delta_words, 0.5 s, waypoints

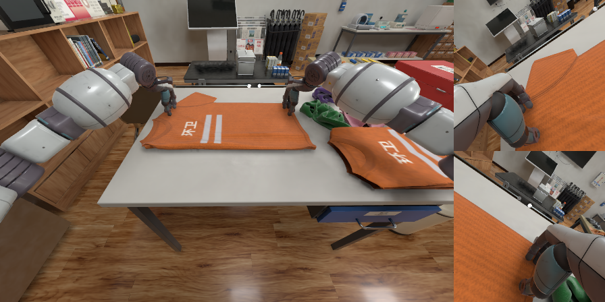R 310 397 687, 0 100 1, 0 -1 100, 44, tips 21 25 154, 30 89 155, 6 89 155. L -283 398 685, 0 100 1, 0 1 -100, 45, tips 22 -25 153, 30 -91 154, 6 -90 154. Base. Head 0 46. Camera 1219, 0 72 70, 100 0 0

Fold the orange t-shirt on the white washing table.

R down 5 away 1 tipaway 0 close 18t500509500i500488499m500490500 L down 6 tipnear 1 close 14t500493499i500507500m500508500 B500500500
